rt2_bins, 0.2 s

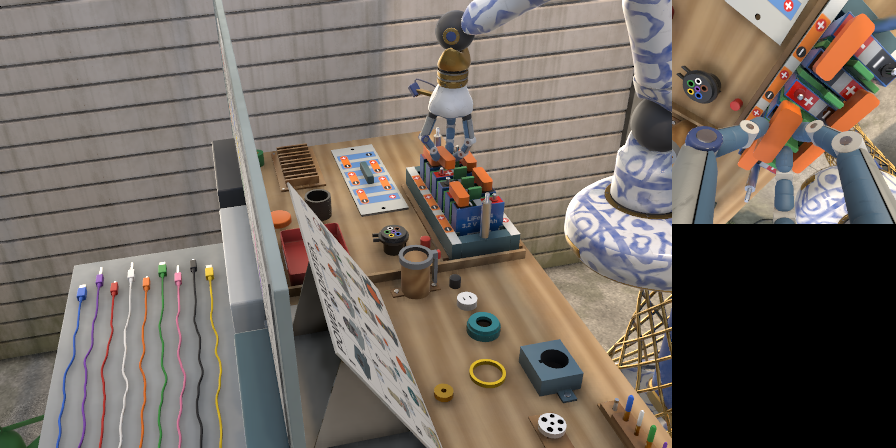R 441 -130 167, 3 1 -100, -99 -14 -3, 24, tips 0 -25 146, 13 9 146, -16 10 145. Base. Camera 858 1106 838, -12 -83 -54, -98 17 -5

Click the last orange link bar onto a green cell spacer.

0 125 122 117 129 127 111 239 128 128 128 128 128 128 128 128 128 128 128 128
